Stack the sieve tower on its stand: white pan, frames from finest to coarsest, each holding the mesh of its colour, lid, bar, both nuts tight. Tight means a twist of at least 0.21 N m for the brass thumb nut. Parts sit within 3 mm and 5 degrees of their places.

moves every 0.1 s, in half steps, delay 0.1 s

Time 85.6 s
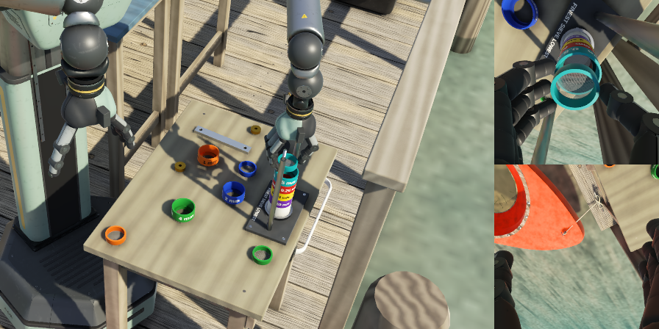C544 R453727483500600500573500569126t500425645i523574647m500574647r477574647e379646492 L556787550500600500599500513046t500531645i523471647m500468647r477472646e550687619

hold
L500498502
hold
L501500502
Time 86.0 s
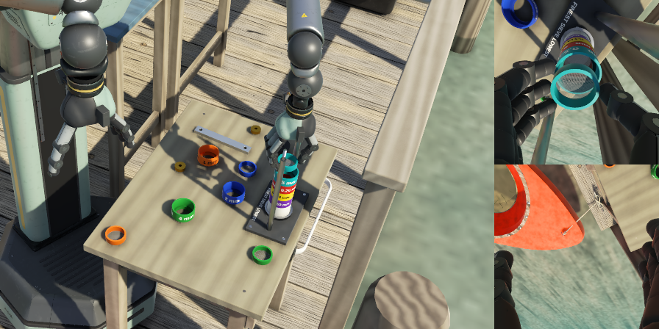C544 R453727483500600500573500569126t500425645i523574647m500574647r477574647e379646492 L556786550500600500599500513046t500531645i523471647m500468647r477472646e550687619

hold
hold
hold
L499510504
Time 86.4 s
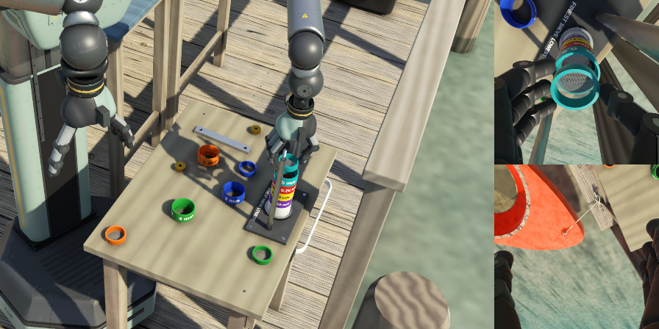C544 R453727483500600500573500569126t500425645i523574647m500574647r477574647e379646492 L556787550500600500599500513046t500531645i523471647m500468647r477472646e550687620

L501520502
L501520502
L500518500
L500514502
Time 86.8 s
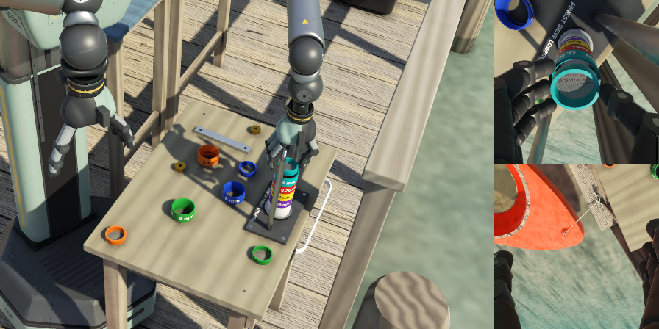C544 R453727483500600500573500569126t500425645i523574647m500574647r477574647e379646492 L557791551500600500599500514046t500531645i523471647m500468647r477472646e550689619

L498508501
L498504501
hold
hold
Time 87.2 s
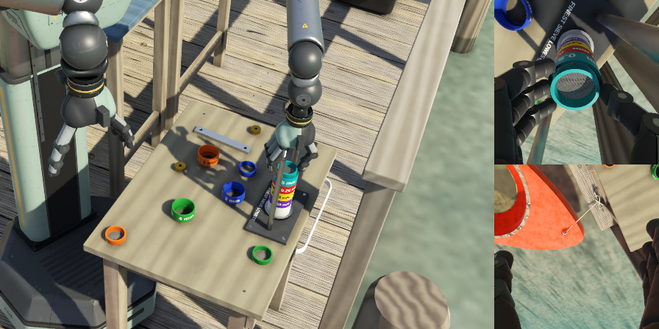C544 R453727483500600500573500569126t500425645i523574647m500574647r477574647e379646492 L556793550500600500599500514046t500531645i523471647m500468647r477472646e550691619

L500498502500502500500t500499500m500502500r500499500
L500498502500506500500t500499500m500501500
Lt500501500m500499500
Li500499500
Lt500501500i500498500m500499500r500499500
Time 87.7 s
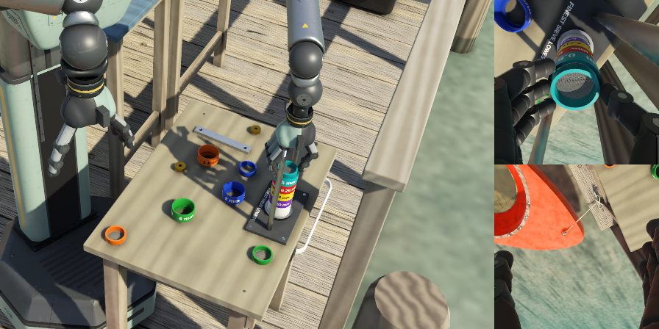C544 R453727483500600500573500569126t500425645i523574647m500574647r477574647e379646492 L557793551500600500599500511047t500532645i523471647m500467647r477472646e550691619

Lt500502500m500499500r500498500
Lt500504500i500496500m500496500r500496500
L498496501t500507500i500493500m500492500r500493500
L493480504t500509499i500490500m500491499r500490500
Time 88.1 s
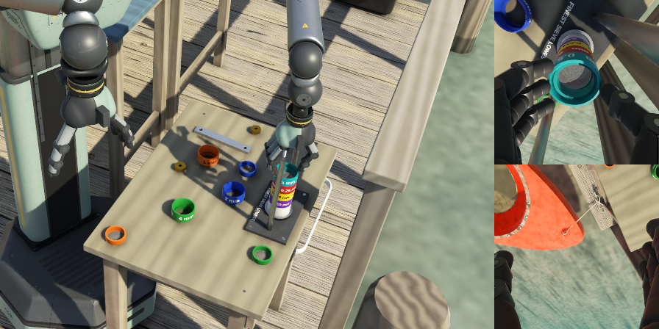C544 R453727483500600500573500569126t500425645i523574647m500574647r477574647e379646492 L557793551500600500599500511050t500533645i523469647m500466647r477470646e550691619

L486466509t500511499i500489500m500490499r500488500
L462468520500502500500t500512500i500489500m500490500r500488501
L437480530500504500500t500509500i500492500m500493500r500491500
L422500543500504500500m500497500e504496526
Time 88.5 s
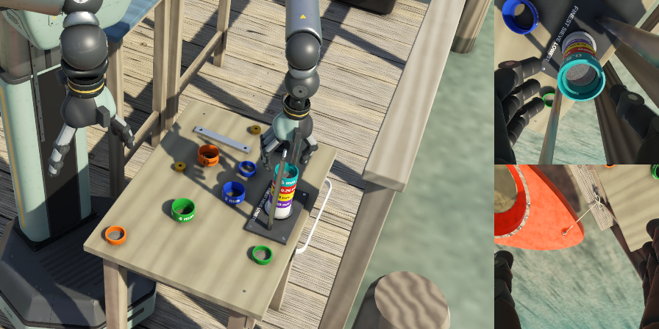C544 R453727483500600500573500569126t500425645i523574647m500574647r477574647e379646492 L553788552500600500599500510072t500544645i523457647m500454647r477457647e550688622

L416520550m500501500e505506524
L422538560m500501500e506520526
L431548564
L436556569500498500500
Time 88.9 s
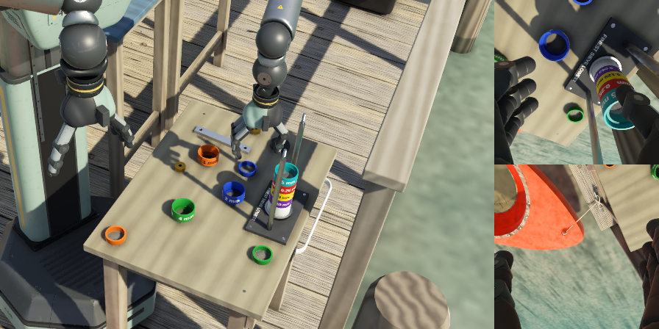C544 R453727483500600500573500569126t500425645i523574647m500574647r477574647e379646492 L538790562500600500600500508080t500549645i523453647m500451647r477452646e552689629

L441558568500496500500
L441560568
L441560568500498500500
L443560567500496500500e500538516
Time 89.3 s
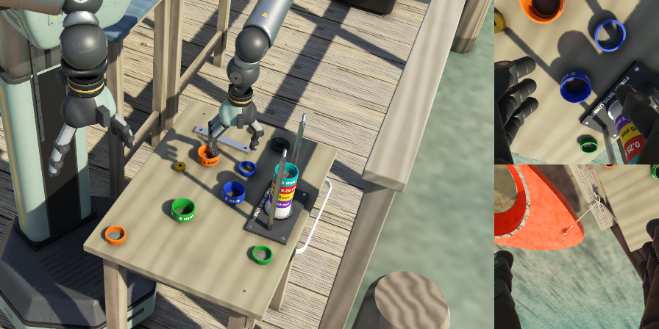C544 R453727483500600500573500569126t500425645i523574647m500574647r477574647e379646492 L523804578500600500599500510080t500550645i523453647m500452647r477452646e553697636

L448556564500496500500e499536514
L457546553e499532514
L468534538500498502500
L483516519
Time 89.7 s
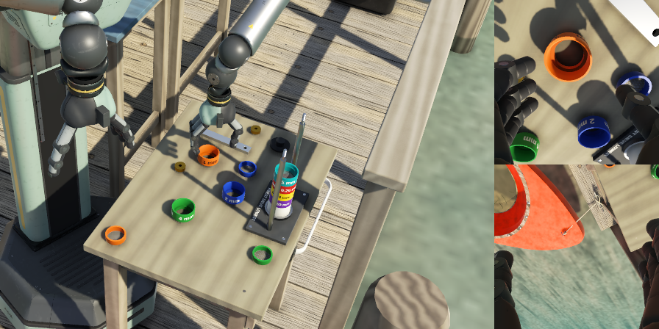C544 R453727483500600500573500569126t500425645i523574647m500574647r477574647e379646492 L513816591500600500599500513080t500550645i523453647m500452647r477452646e553706639

hold
hold
hold
L498516501t500496500i500503500m500503500r500504500
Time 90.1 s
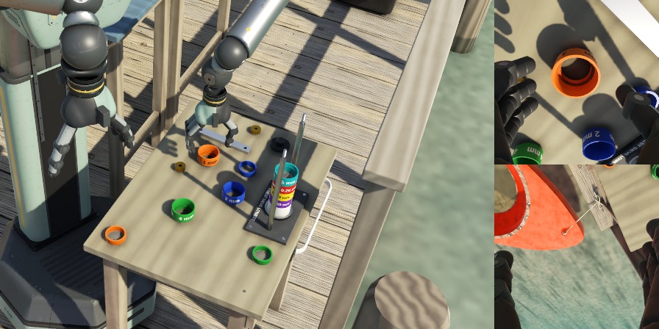C544 R453727483500600500573500569126t500425645i523574647m500574647r477574647e379646492 L510819594500600500599500513080t500550645i523453647m500452647r477452646e553707640

L498532501t500493500i500507500m500507500r500507500
L500534502t500490500i500510500m500510500r500510500
L500526502500500498500t500490500i500511500m500511500r500511500
L498520501t500496500i500505500m500505500r500505500
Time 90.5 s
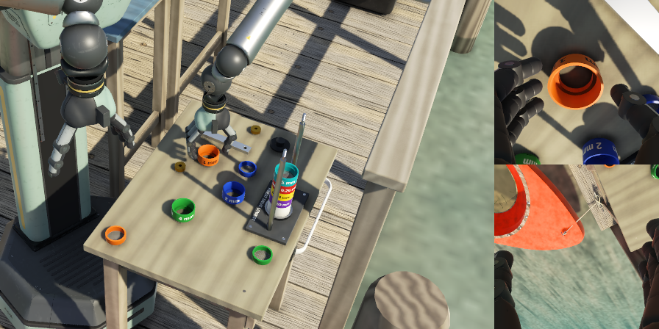C544 R453727483500600500573500569126t500425645i523574647m500574647r477574647e379646492 L510825594500600500599500513065t500543645i523460647m500459647r477460646e553711640

L498514500t500496500i500505500m500505500r500505500
Lt500499500i500501500m500501500r500501500
L500500502t500495500i500503500m500503500r500502500
Lt500490498i500505499m500505499r500505499
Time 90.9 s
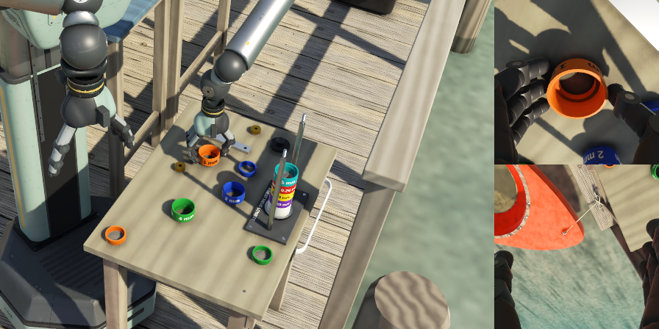C544 R453727483500600500573500569126t500425645i523574647m500574647r477574647e379646492 L510828594500600500599500513057t500539645i523465647m500464647r477465646e552713638

Lt500486497i500507499m500508499r500507499
Lt500490498
L498496500t500493499i500504500
L504478493t500496500i500501500m500508499r500502500
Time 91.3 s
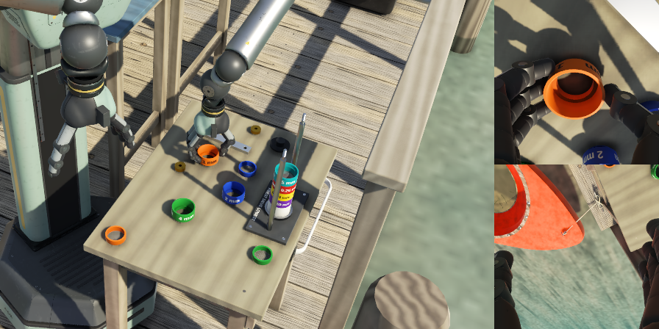C544 R453727483500600500573500569126t500425645i523574647m500574647r477574647e379646492 L510828594500600500599500513053t500534644i523471646m500463647r477470646e552713639

L512456484t500497500i500499500m500507499r500501500
L526438467t500498500i500498500m500506499r500499500
L540428452t500498500e507446487
L546426445500502500500t500499500i500498500m500505499e504444482
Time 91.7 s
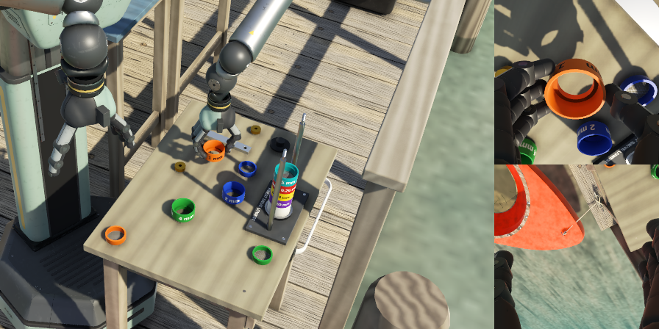C544 R453727483500600500573500569126t500425645i523574647m500574647r477574647e379646492 L514817589500600500599500513054t500535645i523471646m500464647r477470646e553708639

L548426444m500504500r500499501
L549428442t500499500
L549430440500502500500
L553432441t500499500
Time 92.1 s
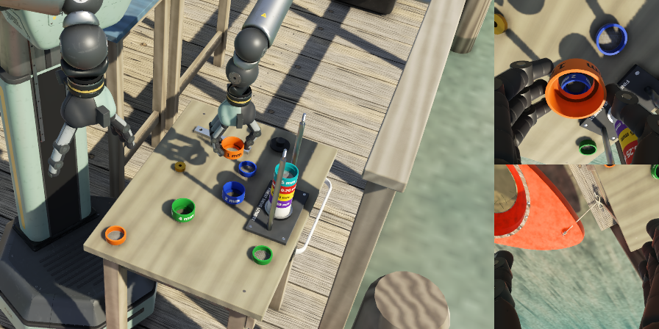C544 R453727483500600500573500569126t500425645i523574647m500574647r477574647e379646492 L525801576500600500599500512054t500536645i523469646m500464647r477468647e553697635

L555434441
L560438438e491462461
L565448441
L577462444
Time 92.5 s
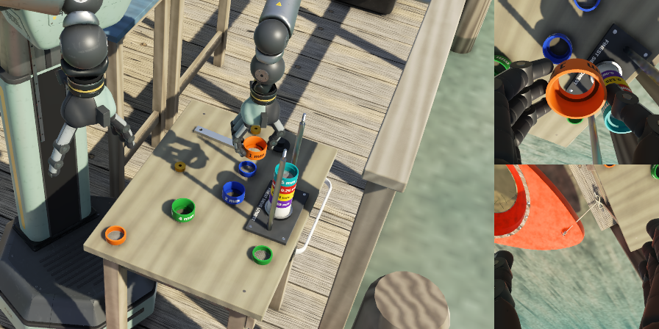C544 R453727483500600500573500569126t500425645i523574647m500574647r477574647e379646492 L538788562500600500599500511055t500537645i523469646m500464647r477468647e552688630

L581480451500498500500
L568494465500496500500
L553500477
L527500492
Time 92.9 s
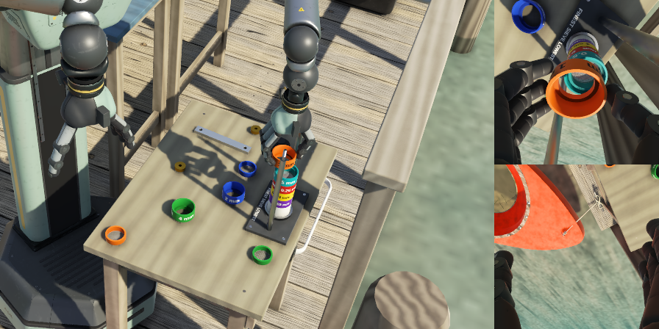C544 R453727483500600500573500569126t500425645i523574647m500574647r477574647e379646492 L554784551499600500599501513055t500537645i523469646m500464647r477468647e550686622

L506498499
hold
hold
hold
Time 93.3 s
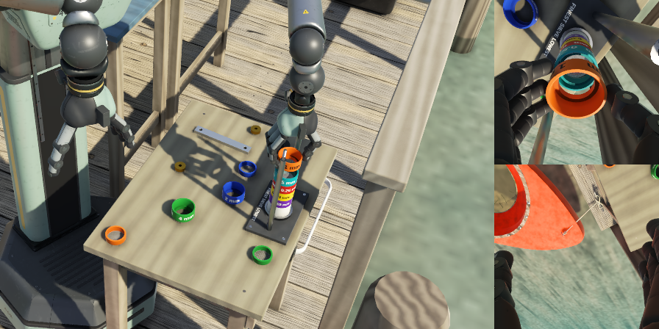C544 R453727483500600500573500569126t500425645i523574647m500574647r477574647e379646492 L556784551500600500599500513055t500537645i523469646m500464647r477468647e550687620

hold
L498512501
L497522503
L497522503
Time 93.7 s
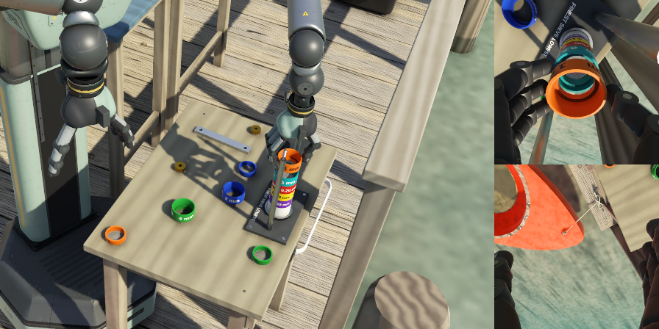C544 R453727483500600500573500569126t500425645i523574647m500574647r477574647e379646492 L556786551500600500599500513055t500537645i523469646m500464647r477468647e550687620

L500518502
L500516502
L498514501
Le498502491
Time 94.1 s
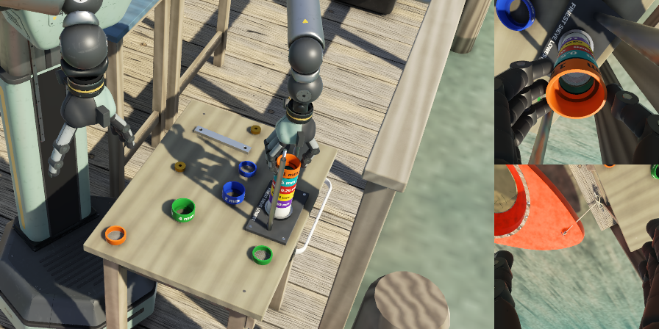C544 R453727483500600500573500569126t500425645i523574647m500574647r477574647e379646492 L556790551500600500599500513055t500537645i523469646m500464647r477468647e550690619

hold
hold
L499500504
Lt500499500m500503500
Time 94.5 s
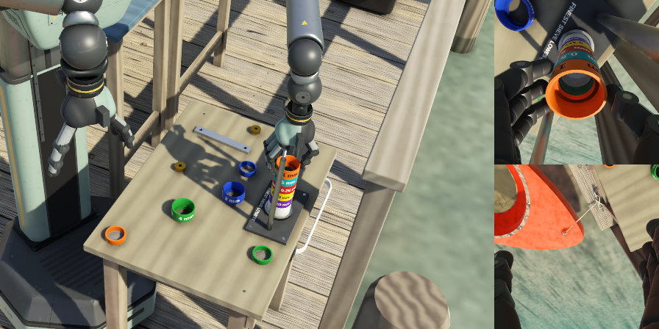C544 R453727483500600500573500569126t500425645i523574647m500574647r477574647e379646492 L556791551500600500599500513055t500537645i523469646m500464647r477468647e550690619

L498498501m500501500
L498496501t500501500m500499500
Li500499500r500499500
Lt500501500i500498500m500499500r500498500
Lt500502500m500499500
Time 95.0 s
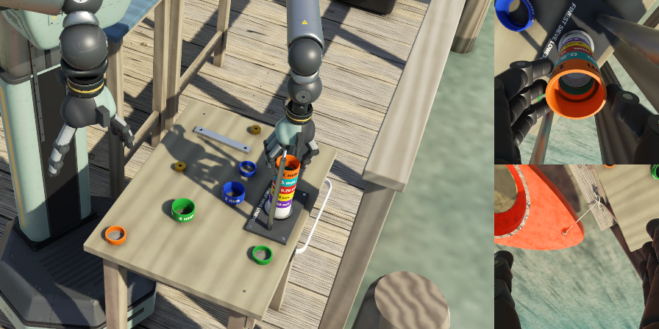C544 R453727483500600500573500569126t500425645i523574647m500574647r477574647e379646492 L556791551500600500599500513057t500538645i523468646m500463647r477468647e550690619

Lt500504500i500496500m500497500r500496500
Lt500507500i500491500m500494500r500491500
L500494502t500507500i500490501m500493500r500490500
L498476501t500504500m500496500
L494458501t500502500i500496500
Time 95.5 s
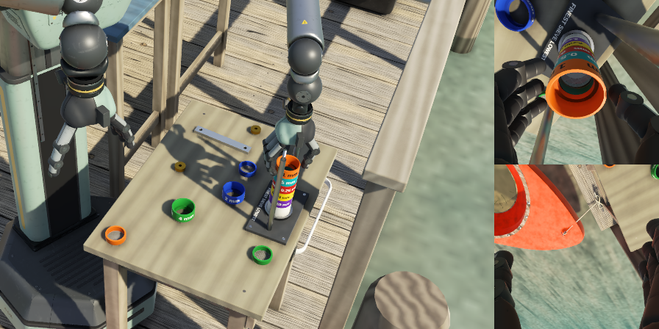C544 R453727483500600500573500569126t500425645i523574647m500574647r477574647e379646492 L556791551500600500599500513065t500542645i523463646m500459647r477462647e550689619

L477448493
L458454486e490466483
L435472479e485464470
L420494475e484482461
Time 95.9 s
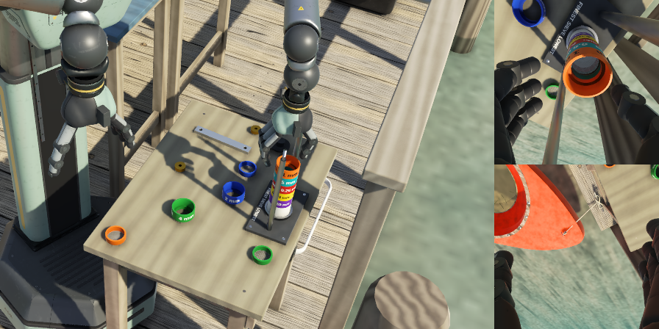C544 R453727483500600500573500569126t500425645i523574647m500574647r477574647e379646492 L551781549500600500599500513070t500545645i523457647m500457647r477457647e549684619

L410512473
L404526471
L406534472
L406540472
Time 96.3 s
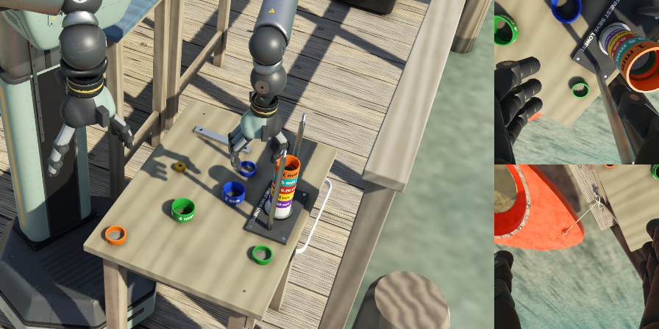C544 R453727483500600500573500569126t500425645i523574647m500574647r477574647e379646492 L533783543500600500599500513070t500545645i523457647m500457647r477457647e546683611

L406540474
L407540474e470528437
L407542474e466528436
L411542475
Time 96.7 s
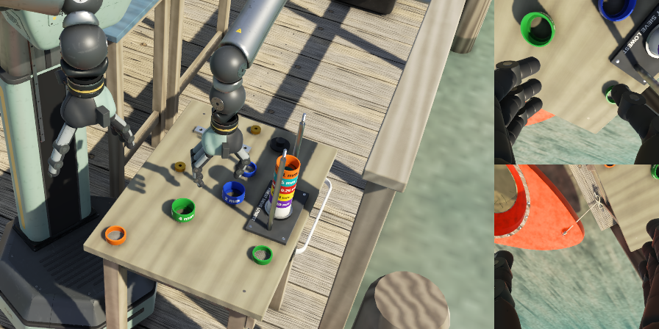C544 R453727483500600500573500569126t500425645i523574647m500574647r477574647e379646492 L512792537500600500599500513070t500545645i523457647m500457647r477457647e540689598

L409542474
L407544474
L411542475
L411542475
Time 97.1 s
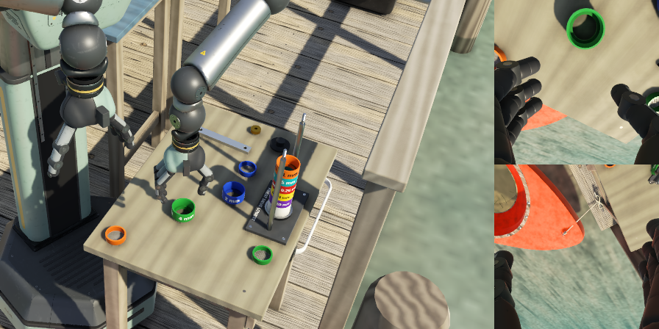C544 R453727483500600500573500569126t500425645i523574647m500574647r477574647e379646492 L492802531500600501599500513070t500545645i523457647m500457647r477457647e531697584

L409544474
L409544476e434536449
L413542477e432542455
L419540477e435548464
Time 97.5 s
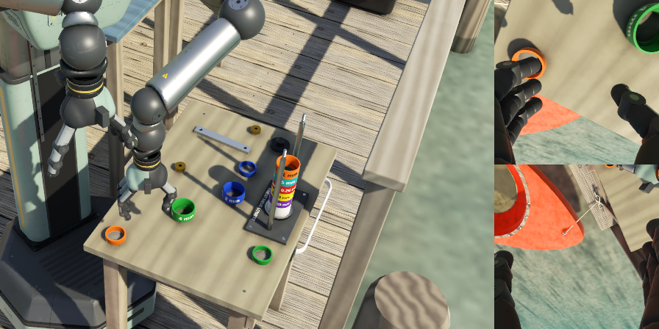C544 R453727483500600500573500569126t500425645i523574647m500574647r477574647e379646492 L471812526500600501599500513070t500545645i523457647m500457647r477457647e517706572

L434532482e443538472
L453522489e456522479
L476512496
hold
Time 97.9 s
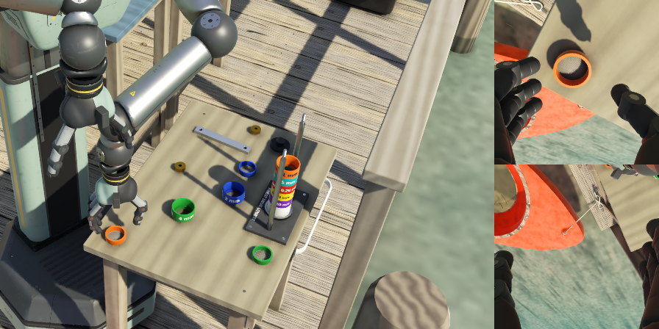C544 R453727483500600500573500569126t500425645i523574647m500574647r477574647e379646492 L457819521500600501599500513070t500545645i523457647m500457647r477457647e504714566

hold
hold
hold
hold
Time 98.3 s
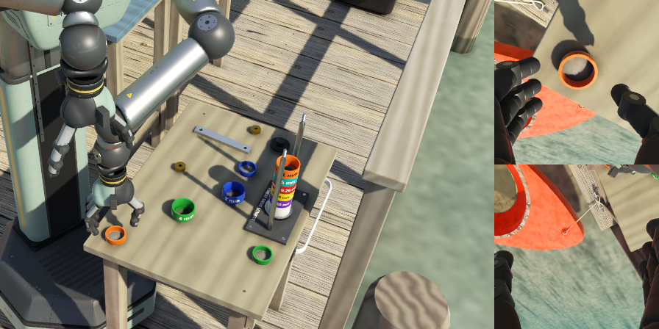C544 R453727483500600500573500569126t500425645i523574647m500574647r477574647e379646492 L456820521500600500599500513070t500545645i523457647m500457647r477457647e504714566

L501520504t500497500i500504500m500503500r500503500
L503540505t500493500i500507500m500507500r500507500
L503538505t500490500i500510500m500510500r500510500
L501528504t500489500i500511500m500511500r500511500
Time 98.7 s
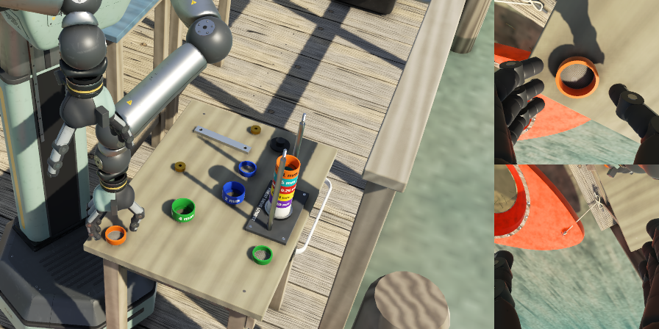C544 R453727483500600500573500569126t500425645i523574647m500574647r477574647e379646492 L456826521500600500599500513062t500541645i523461647m500461647r477461647e503717566

L499520504t500497500i500502500m500501500r500502500
L500514502t500492498i500504499m500504499r500504499
Lt500497500i500502500r500503500
Lt500498500i500501500m500502500r500501500
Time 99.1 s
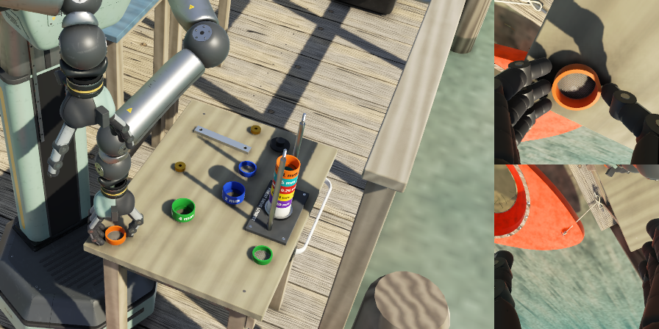C544 R453727483500600500573500569126t500425645i523574647m500574647r477574647e379646492 L456830521500600500599500513047t500533645i523468646m500467647r477468646e502720566

Lt500494499i500503500m500504500r500503500
Lt500489497i500505499m500506499r500505499
Lt500489497i500505499m500507498
L501496502t500491498i500505499m500509498r500505499
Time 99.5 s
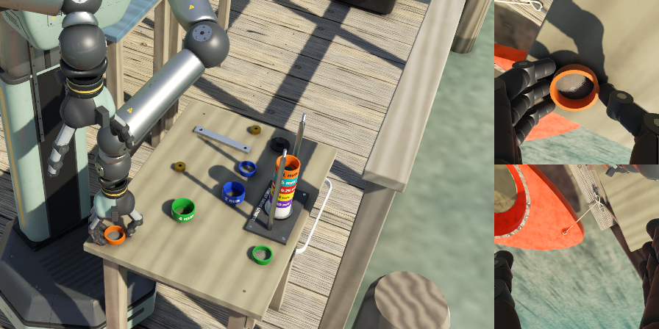C544 R453727483500600500573500569126t500425645i523574647m500574647r477574647e379646492 L456830521500600500599500513044t500529644i523472646m500467647r477472646e502720566

L511480507t500494499i500502500m500509499r500502500
L524462510t500497500m500508499
L549448518t500498500i500498500m500507499r500499500
L572442525t500499500m500506499r500498500
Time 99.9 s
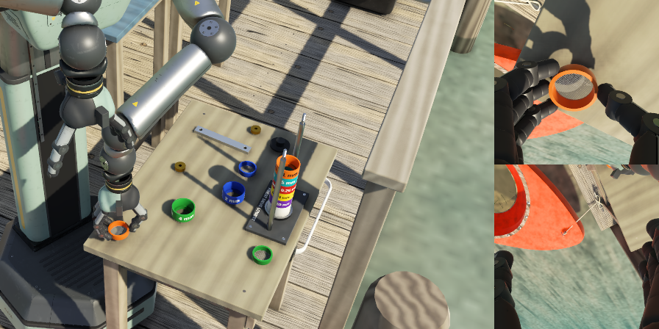C544 R453727483500600500573500569126t500425645i523574647m500574647r477574647e379646492 L460825522500600500599500513045t500529644i523475646m500467647r477474646e505718567

L584440528t500499500i500498500
L584444528t500499500i500498501m500505500r500498501e565448540
L590442529t500499500
L587444531m500506500
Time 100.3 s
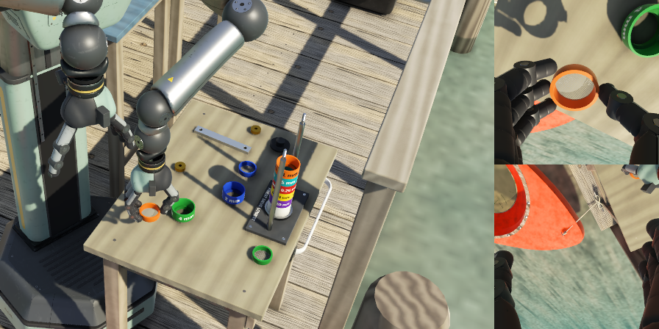C544 R453727483500600500573500569126t500425645i523574647m500574647r477574647e379646492 L479812528500600500599500513045t500530645i523472646m500467647r477472646e521707575

L587446531m500505499
L588446529
L592446530
L591448532m500504499
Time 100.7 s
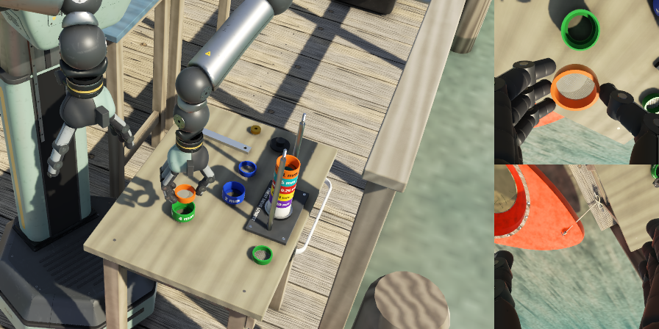C544 R453727483500600500573500569126t500425645i523574647m500574647r477574647e379646492 L496802533500600500599500513045t500531645i523471646m500468647r477471647e534698588

L589450531
L588450529e528460556
L592450530
L593454532
